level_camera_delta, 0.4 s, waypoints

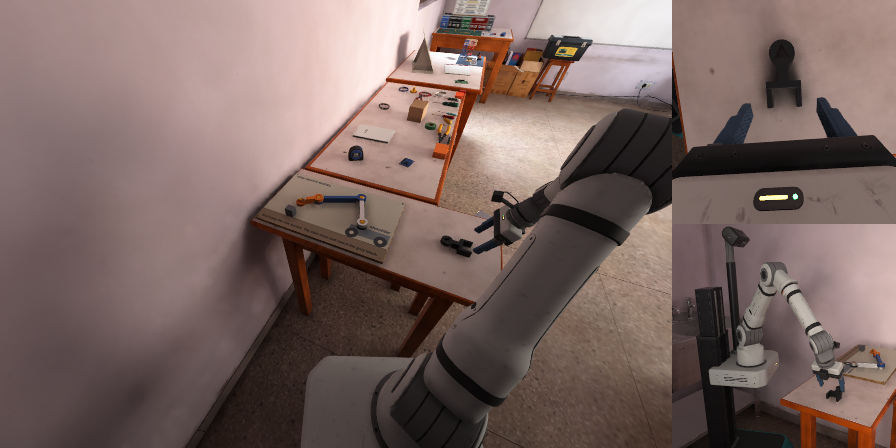R 450 589 488, -37 91 17, 40 -1 92, 81. Base. Camera 657, 0 73 69, 100 0 0

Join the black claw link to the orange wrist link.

R482539508500503500500 B500500500
